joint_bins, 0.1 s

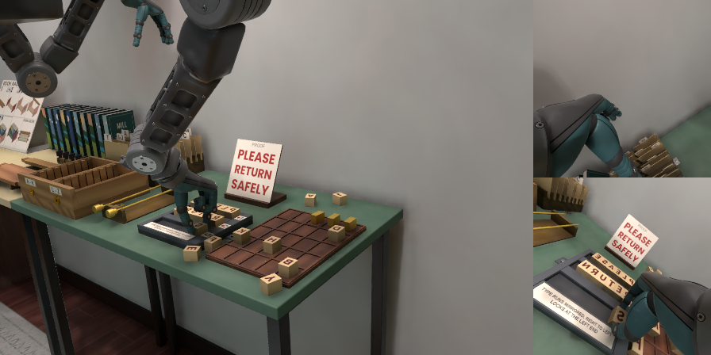R joints 14 71 -98 119 -38 -57 114, 199 -290 840, 2 -3 -100, 100 2 2, 14, tips 15 26 124, 15 65 125, 6 45 63, -10 43 56. L joints 25 13 -28 132 6 -114 33, 457 117 1211, 0 0 -100, -100 0 0, 96, tips 15 12 123, 21 -106 124, 4 -106 125, -13 -107 122. Torso joints 548. Camera -414 -1000 1235, 73 61 -31, 63 -78 -6

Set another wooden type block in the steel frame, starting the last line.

128 128 128 128 128 128 128 42 128 125 128 128 131 128 128 128 128 128 127 128 128 128 128 128 128 128 128 255 128 128 128 128 128 128 128 128 128 128 128 128 128
